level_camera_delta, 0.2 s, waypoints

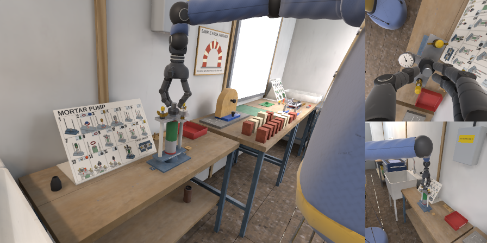R -16 226 905, 2 100 2, -93 1 36, 29, tips 0 -26 176, 15 25 178, -15 25 178. Base. Camera 528, 3 33 94, 100 -9 0

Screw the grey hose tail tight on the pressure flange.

R500500501499452499499t500500500i500500500m500500500
